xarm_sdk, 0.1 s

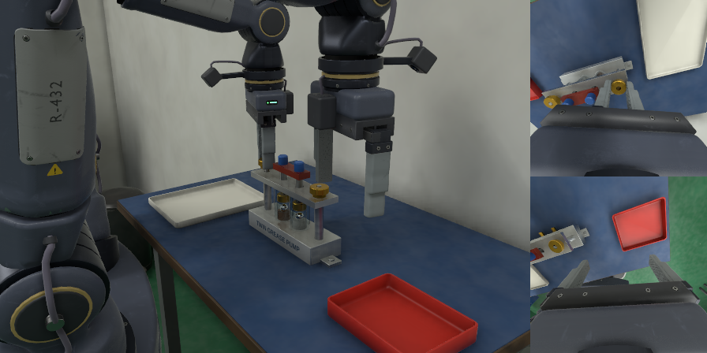R 401 -195 162, 0 0 -100, 0 -100 0, 110. L 398 77 123, 0 0 -100, 15 99 0, 26. Base. Camera 130 -674 367, 31 89 -33, 94 -34 -3
right.set_servo_cartesian([400.7, -195.1, 162.4, -180.0, 0.1, 0.0])
right.set_gripper_position(850)
left.set_servo_cartesian([398.3, 76.6, 122.7, -179.9, -0.1, 171.4])
left.set_gripper_position(202)
base.move(0.0, 0.0, 0.0)

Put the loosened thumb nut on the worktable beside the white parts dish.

right.set_servo_cartesian([401.1, -195.0, 162.6, -179.9, 0.2, 0.0])
right.set_gripper_position(541)
left.set_servo_cartesian([398.2, 76.4, 125.5, -179.9, -0.2, 171.1])
left.set_gripper_position(125)
